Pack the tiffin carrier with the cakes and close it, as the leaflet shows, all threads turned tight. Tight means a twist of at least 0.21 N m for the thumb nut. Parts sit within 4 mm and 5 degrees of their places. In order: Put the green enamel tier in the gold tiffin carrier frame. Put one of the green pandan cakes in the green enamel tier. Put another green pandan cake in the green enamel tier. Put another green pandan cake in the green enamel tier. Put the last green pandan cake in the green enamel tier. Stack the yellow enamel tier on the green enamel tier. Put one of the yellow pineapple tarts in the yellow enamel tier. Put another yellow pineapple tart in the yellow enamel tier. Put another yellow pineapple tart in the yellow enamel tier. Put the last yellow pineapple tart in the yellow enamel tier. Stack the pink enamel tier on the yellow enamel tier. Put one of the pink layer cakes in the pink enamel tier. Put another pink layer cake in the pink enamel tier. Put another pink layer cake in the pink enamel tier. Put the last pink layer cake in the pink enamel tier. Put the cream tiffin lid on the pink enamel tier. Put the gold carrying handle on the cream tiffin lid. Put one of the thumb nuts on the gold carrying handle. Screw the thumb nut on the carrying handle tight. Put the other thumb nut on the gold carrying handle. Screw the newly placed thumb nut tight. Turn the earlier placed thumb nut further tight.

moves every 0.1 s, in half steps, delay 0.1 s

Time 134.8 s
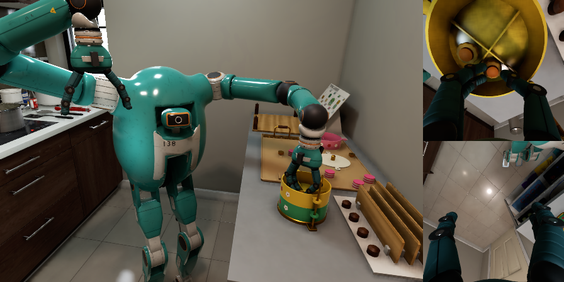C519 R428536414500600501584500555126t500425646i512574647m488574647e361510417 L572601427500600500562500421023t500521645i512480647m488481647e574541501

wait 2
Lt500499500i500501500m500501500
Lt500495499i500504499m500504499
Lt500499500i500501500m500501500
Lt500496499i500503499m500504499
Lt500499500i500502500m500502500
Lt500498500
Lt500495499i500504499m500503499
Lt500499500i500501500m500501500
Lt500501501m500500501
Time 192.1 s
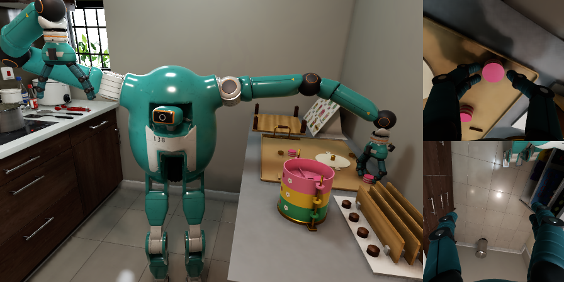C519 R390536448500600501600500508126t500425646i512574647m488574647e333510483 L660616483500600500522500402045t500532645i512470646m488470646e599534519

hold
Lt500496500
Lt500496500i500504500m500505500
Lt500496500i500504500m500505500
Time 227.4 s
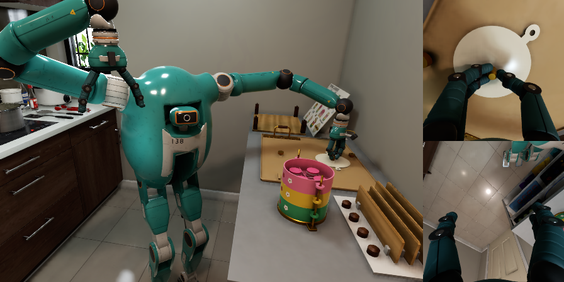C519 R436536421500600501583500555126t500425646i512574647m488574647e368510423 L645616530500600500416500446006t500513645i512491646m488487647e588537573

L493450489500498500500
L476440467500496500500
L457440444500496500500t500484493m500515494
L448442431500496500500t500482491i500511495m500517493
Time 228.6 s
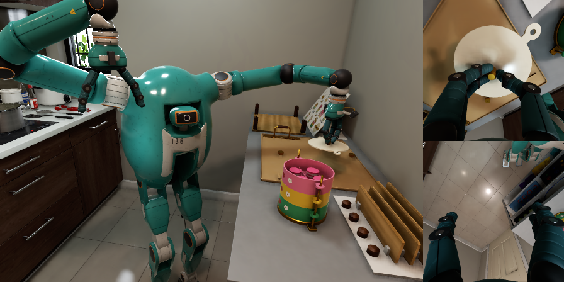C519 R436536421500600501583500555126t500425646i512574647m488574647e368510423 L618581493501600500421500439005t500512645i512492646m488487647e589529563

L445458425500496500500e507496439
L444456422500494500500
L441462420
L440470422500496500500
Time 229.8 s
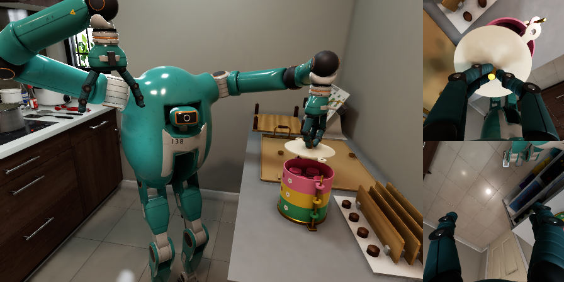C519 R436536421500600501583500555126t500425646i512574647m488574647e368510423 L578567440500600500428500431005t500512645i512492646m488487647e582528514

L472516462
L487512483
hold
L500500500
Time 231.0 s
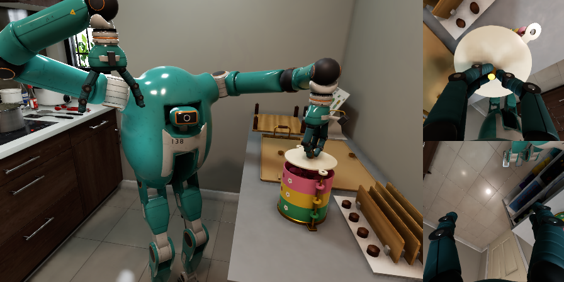C519 R436536421500600501583500555126t500425646i512574647m488574647e368510423 L578571433502600504426504432005t500512645i512492646m488487647e576529503

hold
L500498500
hold
L500504500
L500508500
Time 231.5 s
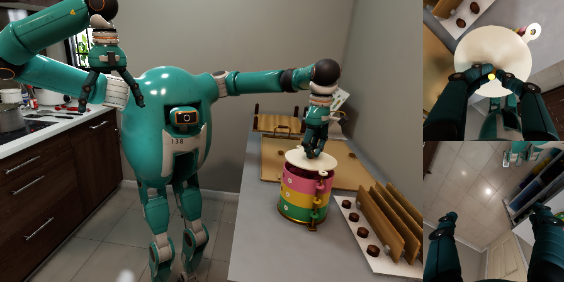C519 R436536421500600501583500555126t500425646i512574647m488574647e368510423 L578571433502600504426504432005t500512645i512492646m488487647e577529504

L500510500
L500510500501500498500
hold
hold
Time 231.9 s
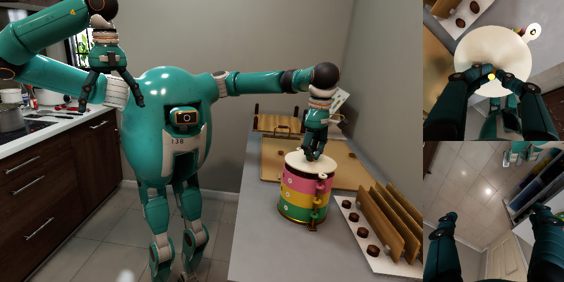C519 R436536421500600501583500555126t500425646i512574647m488574647e368510423 L578574433503600504426505432005t500512645i512492646m488487647e577530504

hold
L500508500
L500516500499500502500
L500518500
L500514500
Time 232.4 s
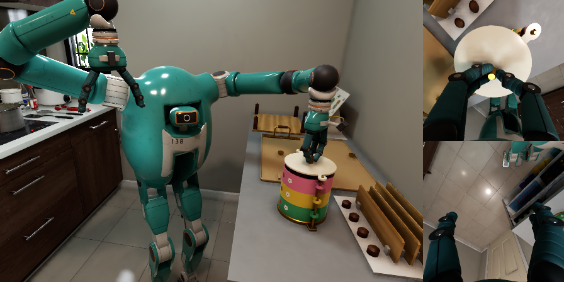C519 R436536421500600501583500555126t500425646i512574647m488574647e368510423 L578576433502600504426504432005t500512645i512492646m488487647e577531504

L500512500
L500510500i500511496m500521490
L500506500
hold
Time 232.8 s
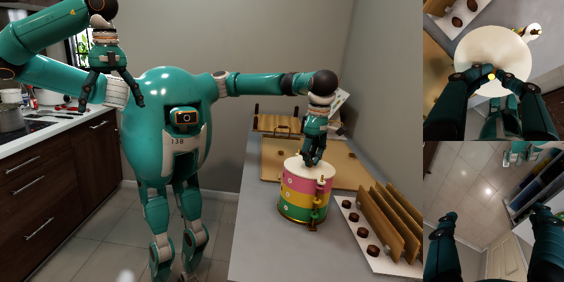C519 R436536421500600501583500555126t500425646i512574647m488574647e368510423 L578578433502600504426504432005t500512645i512492646m488487647e578533504

hold
Lt500485493i500508496m500516493
L500500500t500495498i500503499m500506498
Lt500501500i500499500m500499500
Lt500502500i500498500m500498500
Lt500503500i500497500m500497500
Lt500504500i500495500m500496500
Lt500513500i500484500m500489499
Li500484500m500489499
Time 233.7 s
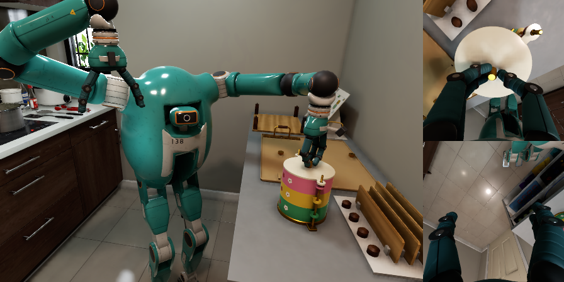C519 R436537421500600501583500555126t500425646i512574647m488574647e368510423 L578579433502600504426504432013t500516645i512489646m488483647e578533504

Li500488500m500493499
Lt500503500i500495500
L500498500
L500486500
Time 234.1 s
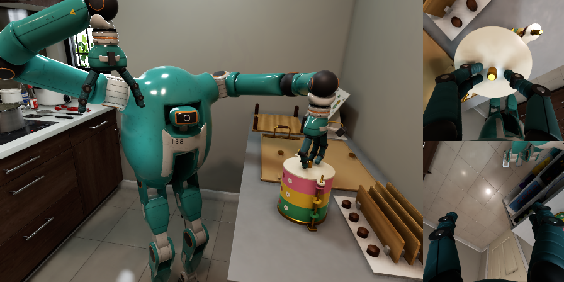C519 R436536421500600501583500555126t500425646i512574647m488574647e368510423 L578579433502600504426504432036t500527645i512474646m488474646e578533504

L500470500
L500460500
L500462500
L500478500
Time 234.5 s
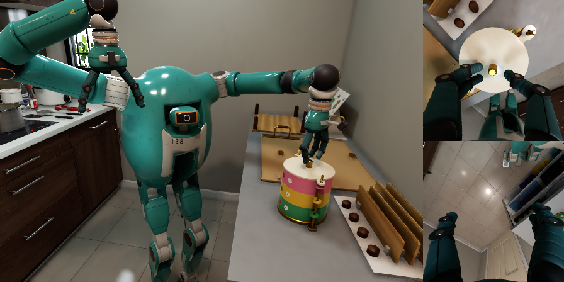C519 R436536421500600501583500555126t500425646i512574647m488574647e368510423 L578573433502600504426504432036t500527645i512474646m488474646e577530504

L500492500
hold
hold
L505492522500498500500t500499500
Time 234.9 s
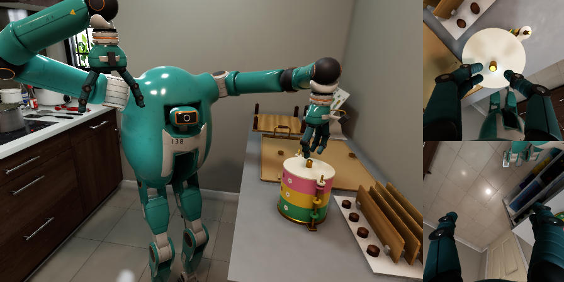C519 R436536421500600501583500555126t500425646i512574647m488574647e368510423 L578570433502600504426504432036t500527645i512474646m488474646e576529503

L513488548500496500500t500495499i500503500m500503500e527488549
L524496576499492502500t500499500i500499500m500500501e537478578
L528508596499490502500t500495498i500504499m500504499e542484600
L530512605499490502500t500502500i500500501m500499500
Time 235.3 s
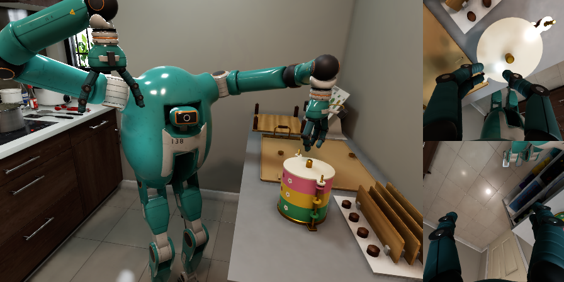C519 R436536421500600501583499555126t500425646i512574647m488574647e368510423 L582569445502600503429503429033t500525645i512475646m488475647e582526513

L532516606501490503500m500499500
L532512606501490503500t500503501m500499500
L530512605502490501500
L531512603500490500500
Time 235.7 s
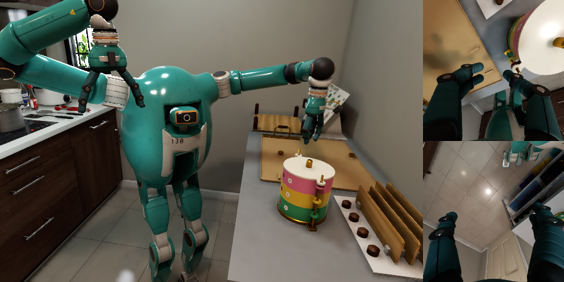C519 R436536420500600501583499555126t500425646i512574647m488574647e368510423 L589572469501600503435503424034t500526645i512475647m488475646e589526538

L531512603500490500500
L530512605499490502500
L530512605501490503500
L533512604502490501500
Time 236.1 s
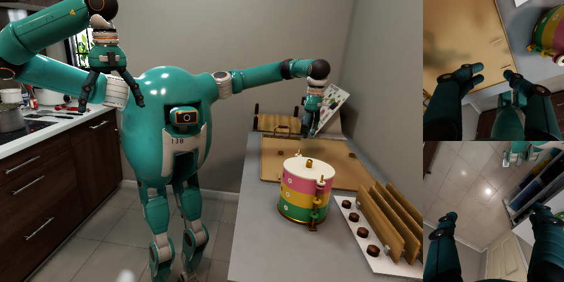C519 R436536421500600501583499555126t500425646i512574647m488574647e368510423 L596575492501600502441502419034t500526645i512475647m488475646e589524561

L531512603500488500500
L532512606499488502500
L533512604499490502500
L533512604500490500500
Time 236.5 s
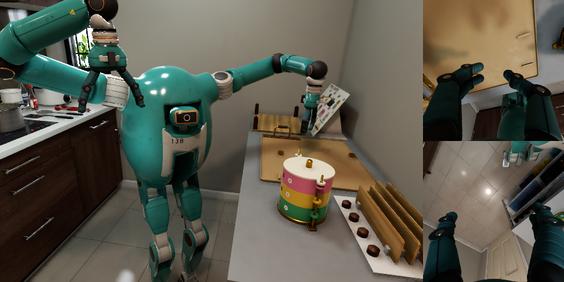C519 R436536421500600501583499555126t500425646i512574647m488574647e368510423 L603577515500600502448502415034t500526645i512475647m488475646e581519582

L531512603500490500500
L530512605500490500500
L532512606500490500500
L533512604500490500500e455484540
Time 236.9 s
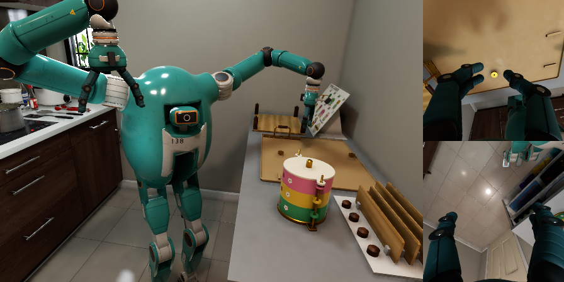C519 R436536421500600501583499555126t500425646i512574647m488574647e368510423 L610580538500600501455501411034t500526645i512475647m488475646e569513596

L531512603500490500500e459490533
L533512604500490500500e463490527
L532512606500490500500e469490521
L532510606499488497500e474494519
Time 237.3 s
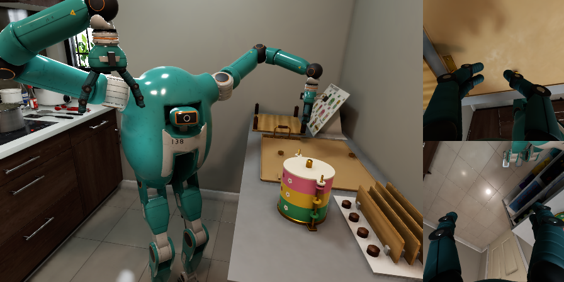C519 R436537420500600501583500555126t500425646i512574647m488574647e368511423 L617583561499600501462501408034t500526645i512475647m488475646e560510604

L532512606501488498500i500500499
L531514603500490500500
L533514604500490500500
L532512606501490498500
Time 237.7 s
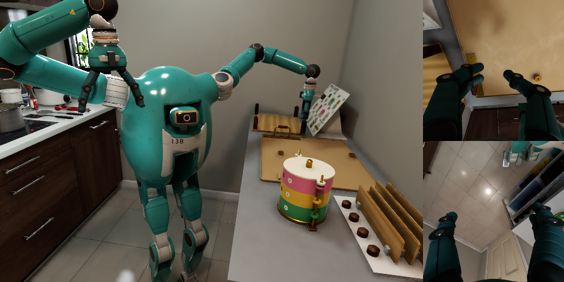C519 R436536421500600501583500555126t500425646i512574647m488574647e368510423 L624585584499600500469500405034t500526645i512475646m488475646e556509607

L532512606501490498500
L532512606501490498500
L532510599500490500500
L526508581500492500500
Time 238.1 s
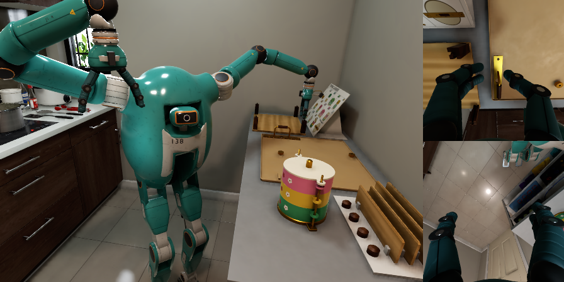C519 R436536421500600501583499555126t500425646i512574647m488574647e368510423 L631588608500600500477499403034t500526645i512475646m488475646e559511606

L519506561503494499500e520522494
L510502534
hold
hold
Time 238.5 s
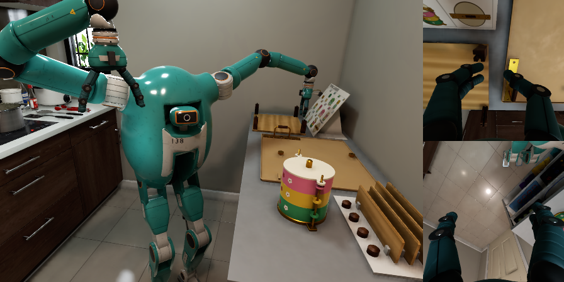C519 R436536421500600501583500555126t500425646i512574647m488574647e368510423 L635589619500600500481500402034t500526645i512475646m488475646e563516605

hold
hold
hold
B500498500
B500493500
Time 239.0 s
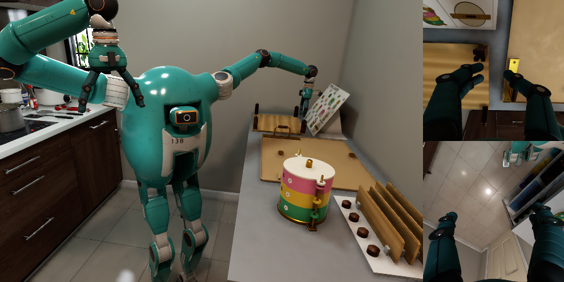C519 R436536421500600501583500555126t500425646i512574647m488574647e368510423 L635589618500600500480500402034t500526645i512475646m488475646e563516605

B499486501
B498480501
B498474502
B498470502
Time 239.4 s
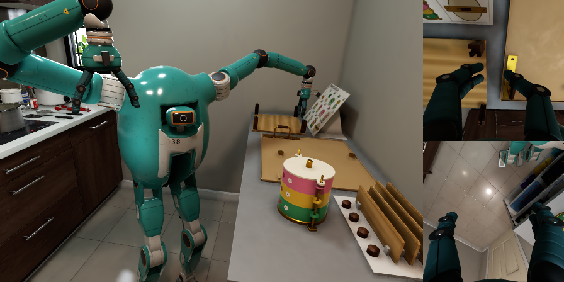C519 R431536418500600501583500556126t500425646i512574647m488574647e364510420 L630589616499600500481500402034t500526645i512475646m488475646e558516602

B498468502
B498468502
B498469502
B498472502
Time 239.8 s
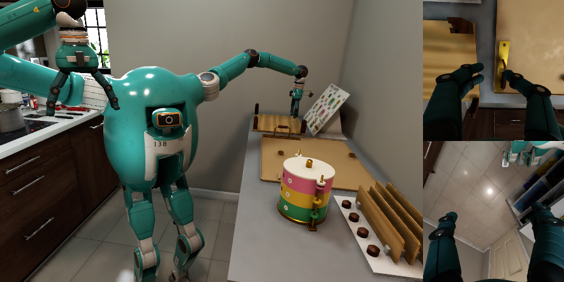C519 R420536411500600501583500556126t500425646i512574647m488574647e352510413 L617589610500600500481500402034t500526645i512475646m488475646e546516596

L502502501 B499477501
B499483501
B499490501
hold
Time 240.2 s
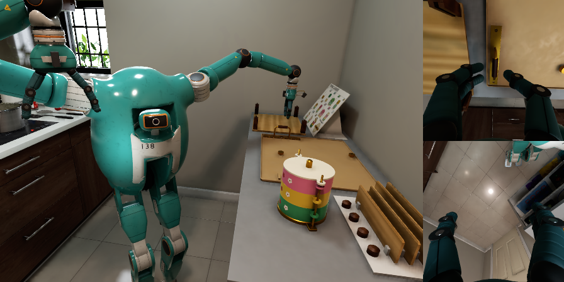C519 R411537405500600501583499556126t500425646i512574647m488574647e343510407 L607589605500600500482500402034t500526645i512475646m488475646e537516591

hold
hold
hold
hold
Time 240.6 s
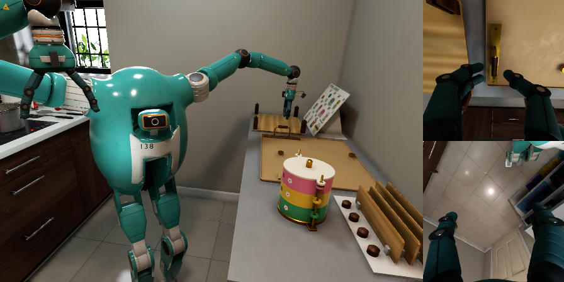C519 R411536405500600501582500557126t500425646i512574647m488574647e343510407 L607589606500600500482500402034t500526645i512475646m488475646e536516591

hold
hold
hold
L498518499
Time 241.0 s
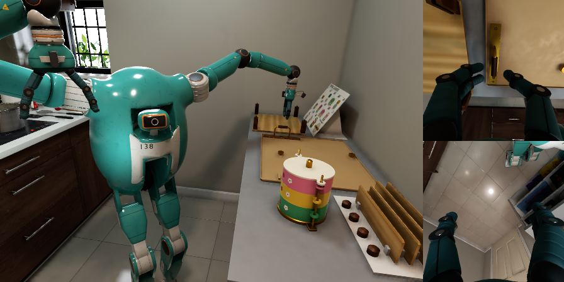C519 R411536405500600501582500557126t500425646i512574647m488574647e343510407 L607589605500600500482500402034t500526645i512475646m488475646e536516591

L497538498
L497550498
L497554498
L498548499
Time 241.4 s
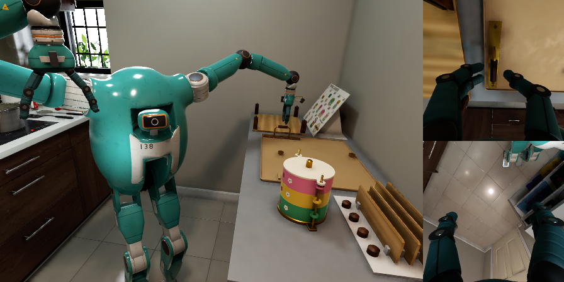C519 R410536405500600501582500557126t500425646i512574647m488574647e343510407 L606598605500600500482500402034t500526645i512475646m488475646e537517590

L500536500
L500520500
hold
hold
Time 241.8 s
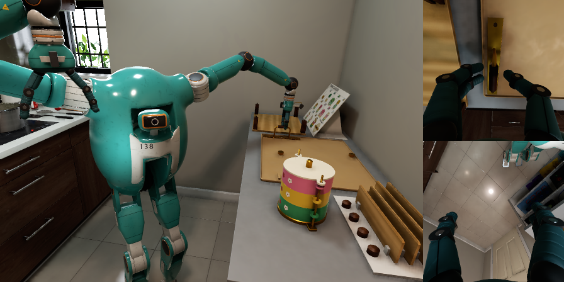C519 R411536405500600501582500557126t500425646i512574647m488574647e343510407 L606604605500600500482500402034t500526645i512475646m488475646e539518588

hold
Lt500496500i500504500m500504500
hold
Lt500496500i500504500
Lt500496500i500504500m500504500
Lt500496500i500504500m500504500
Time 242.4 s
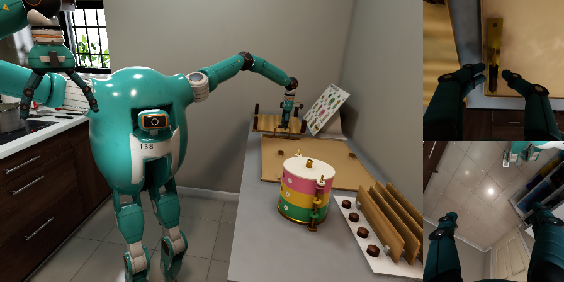C519 R411536405500600501582500557126t500425646i512574647m488574647e343510407 L606604605500600500482500402027t500523645i512478646m488479646e539518588

Lt500496500i500504500m500504500
Lt500496500i500504500m500504500
Lt500496500i500504500m500504500
Lt500496500i500504500m500504500
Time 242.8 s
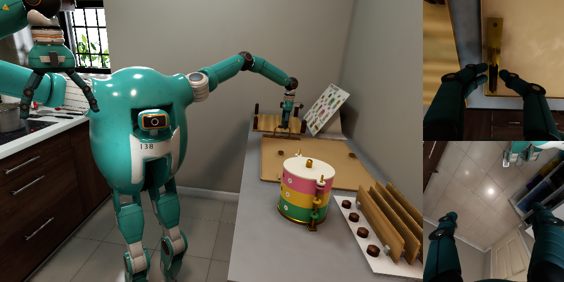C519 R411536405500600501582500557126t500425646i512574647m488574647e343510407 L606604605500600500482500402018t500518645i512483646m488483646e539518588

Lt500496500i500504500m500504500
Lt500501500i500501500m500501500
Lt500493497i500505498m500505498
Lt500485493i500511495m500510495
Lt500479490i500515494m500515494
L499486497500498500500
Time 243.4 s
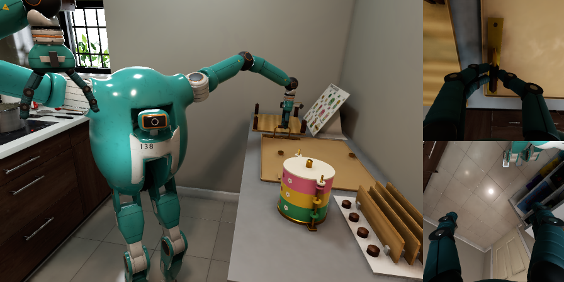C519 R411536405500600501582500557126t500425646i512574647m488574647e343510406 L606604605500600500482500402010t500514645i512486646m488487646e539518588

L499460495500494500500
L493444477500486500500i500515494m500515494
L488442443498478499500
L482448417498472499500
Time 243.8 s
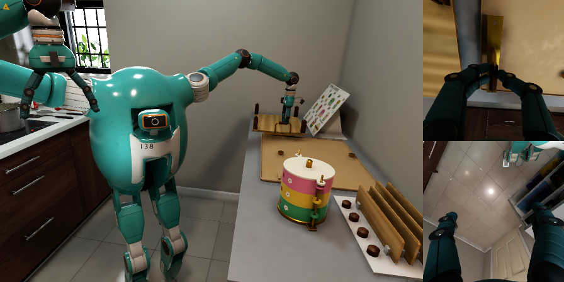C519 R411536405500600501582500557126t500425646i512574647m488574647e343510406 L605596601500600500489500401009t500513644i512487646m488487646e536516590

L481458404500470500500e473478509
L480468401500470500500t500492496i500508497m500508497
L478470400499470502500t500508506i500496504m500496504
L483478427499478502500t500506506i500497504m500497504
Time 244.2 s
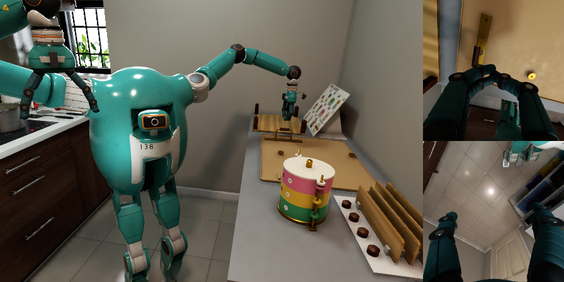C519 R411537405500600501582500557126t500425646i512574647m488574647e343510406 L601587580501600500511500401000t500502640i512496643m488496643e530510592

L494492471i500499503m500499503
L500500496t500499502i500503501m500503501
Lt500495498i500504498m500505498
L501500503t500490495i500508496m500508496
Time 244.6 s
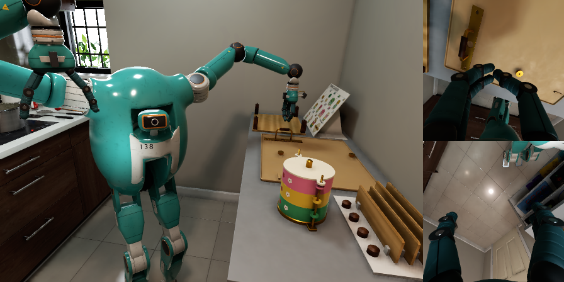C519 R411536405500600501582500557126t500425646i512574647m488574647e343510406 L600585573500600500518500402000t500507645i512494647m488494647e530509592

L503506514500506500500t500497497i500501498m500501498
L509512531500514500500t500511501i500489501m500489501
L515518549500520500500t500520502i500480502m500480502
L520522564500526500500t500520502i500481502m500481502
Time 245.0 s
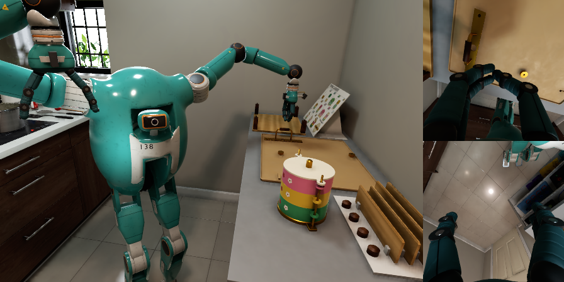C519 R410536405500600501582500557126t500425646i512574647m488574647e343510406 L601586578500600500511500401001t500509644i512491645m488492646e530509592

L522524567500528500500
L520526564500526500500i500494500m500494500
L514526546500522500500
L508526526500516500500
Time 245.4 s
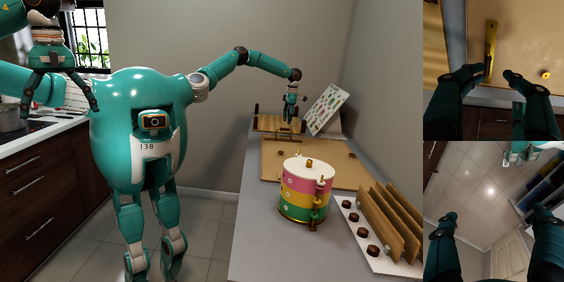C519 R411536405500600501582500557126t500425646i512574647m488574647e343510406 L605592592500600500492500400033t500526646i512476647m488476647e534512591

L503516511501508498500
hold
L499500502
hold
